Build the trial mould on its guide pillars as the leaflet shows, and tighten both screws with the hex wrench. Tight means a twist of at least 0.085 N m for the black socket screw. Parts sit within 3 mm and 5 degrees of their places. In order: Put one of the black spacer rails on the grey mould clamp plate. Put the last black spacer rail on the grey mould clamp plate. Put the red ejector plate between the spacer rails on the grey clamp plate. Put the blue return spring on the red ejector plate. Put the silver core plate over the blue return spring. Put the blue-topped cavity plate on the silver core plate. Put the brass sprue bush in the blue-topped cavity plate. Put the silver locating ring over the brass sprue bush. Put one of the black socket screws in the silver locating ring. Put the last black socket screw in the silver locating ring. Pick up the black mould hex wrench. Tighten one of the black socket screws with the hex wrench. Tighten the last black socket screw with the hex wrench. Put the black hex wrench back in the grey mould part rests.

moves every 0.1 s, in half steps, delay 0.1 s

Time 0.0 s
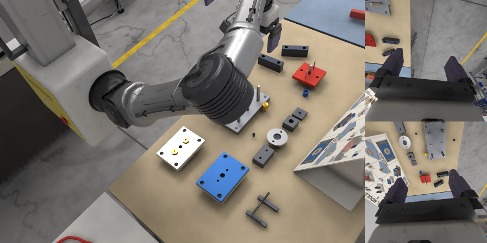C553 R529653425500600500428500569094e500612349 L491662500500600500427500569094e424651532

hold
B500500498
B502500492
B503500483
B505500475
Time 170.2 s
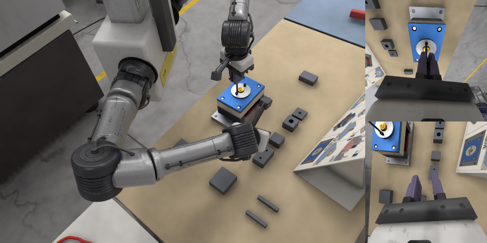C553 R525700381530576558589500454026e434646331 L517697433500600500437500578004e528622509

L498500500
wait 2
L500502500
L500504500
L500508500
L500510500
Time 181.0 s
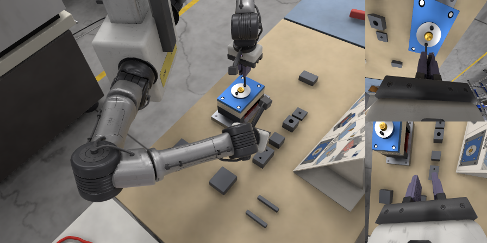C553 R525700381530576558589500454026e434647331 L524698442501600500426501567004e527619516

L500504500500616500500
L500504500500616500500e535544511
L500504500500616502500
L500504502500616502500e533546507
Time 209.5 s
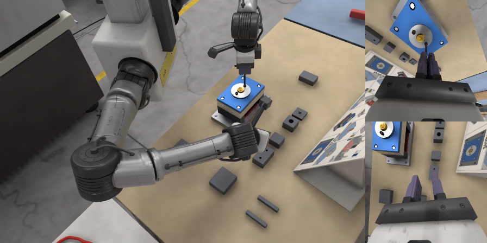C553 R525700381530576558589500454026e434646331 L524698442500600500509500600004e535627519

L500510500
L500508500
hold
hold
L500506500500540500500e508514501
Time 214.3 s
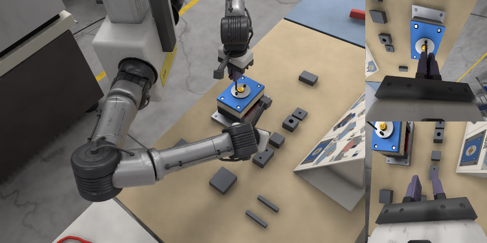C553 R525700381530576558589500454026e434647331 L516694433500600500427500568004e519614507

L500508500
hold
hold
L502504500
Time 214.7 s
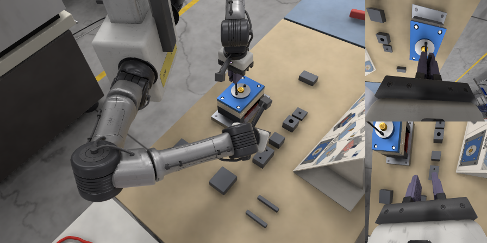C553 R525700381530576558589500454026e434647331 L516696433500600500425500567004e519614507

L502506502
L502508502
L500506500
L500508500
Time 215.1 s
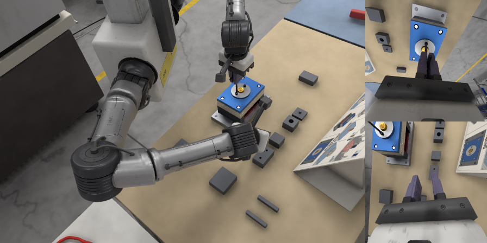C553 R525700381530576558589500454026e434647331 L516697433500600500426500567004e520615506

L500508500e493496495
Le493496495
L500504500
hold
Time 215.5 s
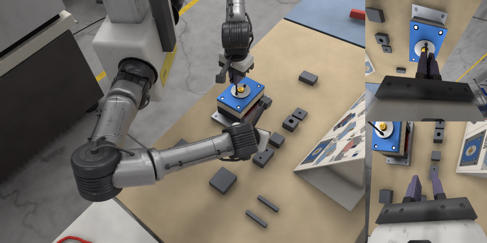C553 R525700381530576558589500454026e434646331 L516698433500600500425500567004e519614506

hold
L500504500500522498500
L500504500500550498500
L500504500500578500500
L500504500500598502500e545540512
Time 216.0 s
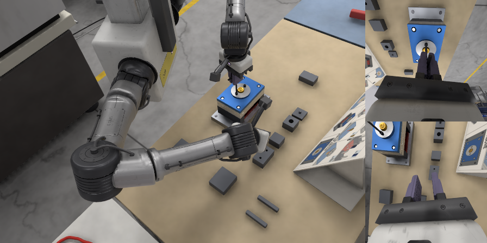C553 R524700381530576558589500454026e434647331 L516698433501600500444500583004e521616506

L500504500500608502500
L500504500500610500500e541544510
L500504500500612500500
L500504500500612500500e537546507
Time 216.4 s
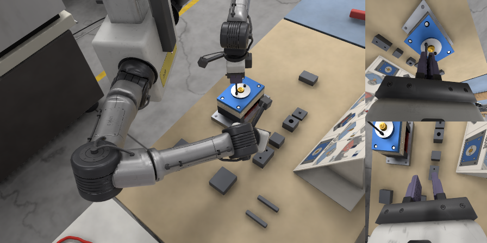C553 R524700381530576558589500454026e434647331 L516698433500600500520500598004e530625509

L500504500500612502500
L500504500500612502500e530544503
L500504500500612500500
L500504500500610500500e524540502
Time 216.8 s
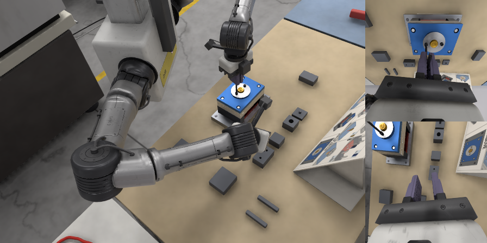C553 R525700381530576558589500454026e434646331 L516698433500600500585500552004e537634510

L500504500500612500500
L500504502500612502500e520540500
L500504502500610502500
L500504502500610500500
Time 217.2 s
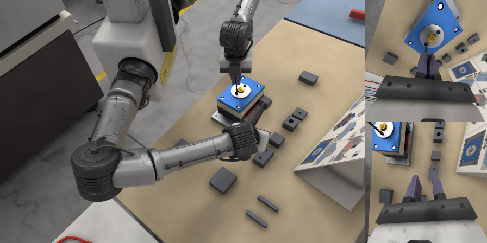C553 R525700381530576558589500454026e434646331 L516698433500600500596500473004e542642510

L500504502500612500500e514536497
L500504502500612500500
L500504502500612500500
L500504502502612500500e510530495
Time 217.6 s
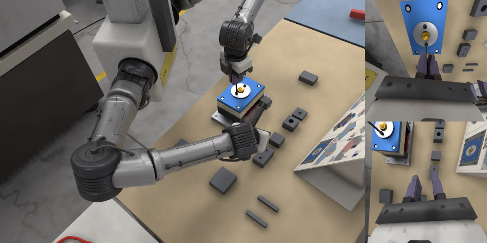C553 R525700381530576558589500454026e434647331 L516698433500600500536500407004e546652509

L500504502502610500500
L500504502500610500500
L500504502500612500500e508530497
L500504502500612500500
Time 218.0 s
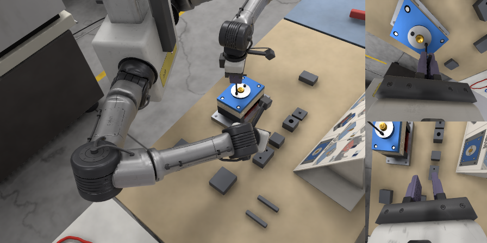C553 R525700381530576558589500454026e434646331 L516698433500600500466500406004e547657509

L500504500500612500500
L500504500502608500500e503522494
L500504500500588500500
L500502502500562500500
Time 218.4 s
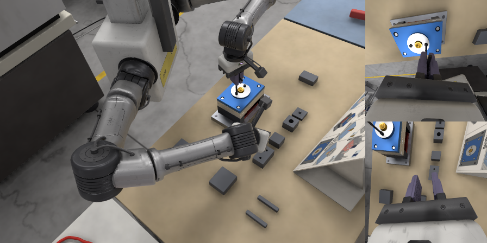C553 R525700381530576558589500454026e434647331 L516698433500600500409500458004e548662507

L500494502500524500500
L500486500500488500500
L500486500500462500500
L500496500502444500500
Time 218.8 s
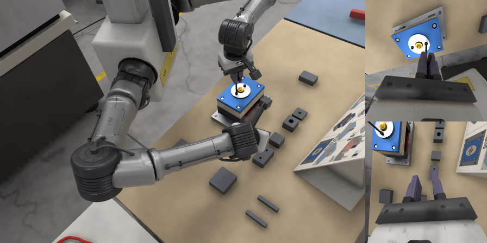C553 R525700381530576558589500454026e434647331 L516696433500600500408500462004e548662507

L500500500502418500500e496478504
L500500500500398500500
L500500500500386500500e495470509
L500500500500384500500
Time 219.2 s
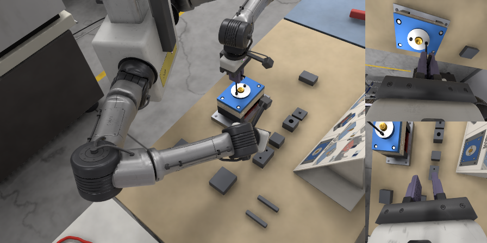C553 R525700381530576558589500454026e434646331 L516697433500600500445500416004e547658508

L500498500500382500500e491466507
L500500500500384500500
L500500500500384500500
L500500500500382500500e488464505
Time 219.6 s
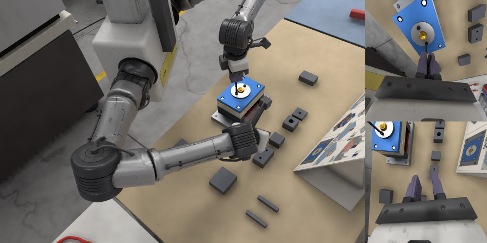C553 R524700381530576558589500454026e434647331 L516696433500600500539500408004e545650509

L500498500500384500500
L500500500500384500500e484460503
L500500500500384500500
L500498500500384500500e480460502
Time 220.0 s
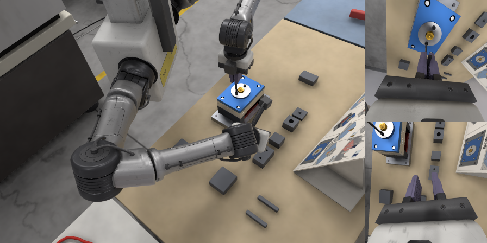C553 R525700381530576558589500454026e434646331 L516696433500600500592500461004e543644510

L500500500500382500500
L500500500500382500500e476458500
L500500500500384500500
L502500500500384500500e470456499
